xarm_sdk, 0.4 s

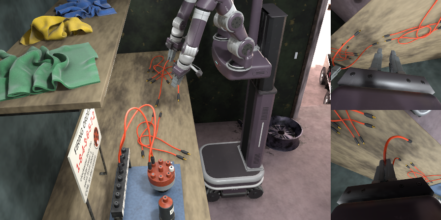R 401 -84 1062, 28 -2 -96, -63 75 -19, 6. L 391 231 1076, 30 -25 -92, 65 76 1, 24. Base. Camera 457 1509 1831, 0 -81 -58, -100 4 -6
right.set_servo_cartesian([400.7, -84.2, 1061.6, -168.6, 11.3, -137.7])
right.set_gripper_position(57)
left.set_servo_cartesian([391.1, 231.0, 1075.8, 179.4, 23.1, 139.4])
left.set_gripper_position(213)
base.move(0.0, 0.0, 0.0)

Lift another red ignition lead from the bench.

right.set_servo_cartesian([410.3, -69.1, 1096.3, -162.5, 9.6, -120.2])
right.set_gripper_position(0)
left.set_servo_cartesian([391.1, 230.8, 1075.9, 179.4, 23.1, 139.4])
base.move(0.0, 0.1, 0.0)
